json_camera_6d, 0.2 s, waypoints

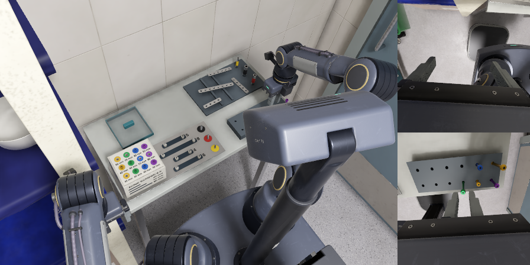R 268 -114 1234, -4 54 84, 84 -43 32, 20. L -226 229 819, -4 54 84, 85 -42 31, 110. Base. Camera 1944, 4 -54 -84
{"right": {"position": [0.268, -0.114, 1.234], "rotation": [-0.535, -0.721, 0.440, 0.844, -0.430, 0.320], "gripper": 0.020}, "left": {"position": [-0.226, 0.229, 0.819], "rotation": [-0.518, -0.729, 0.448, 0.855, -0.417, 0.310], "gripper": 0.110}, "base": [0.000, 0.000, 0.000]}

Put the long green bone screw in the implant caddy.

{"right": {"position": [0.267, -0.114, 1.235], "rotation": [-0.535, -0.722, 0.440, 0.844, -0.431, 0.320], "gripper": 0.020}, "left": {"position": [-0.226, 0.229, 0.819], "rotation": [-0.518, -0.729, 0.448, 0.855, -0.417, 0.310], "gripper": 0.110}, "base": [0.000, 0.000, 0.000]}
